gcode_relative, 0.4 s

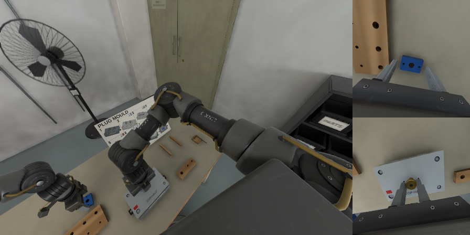R 346 14 110, 0 0 -100, 34 -94 0, 27. L 452 303 33, 0 0 -100, 98 20 0, 73. Base. Camera 124 -37 733, 65 -33 -69, -45 -89 0

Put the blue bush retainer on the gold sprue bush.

T1 G91 G1 X0.3 Y-0.1 Z-9.1 A0.0 B0.0 C0.0 S0.0
T2 G91 G1 X-0.3 Y0.5 Z-6.9 A0.0 B0.0 C0.5 S73.3
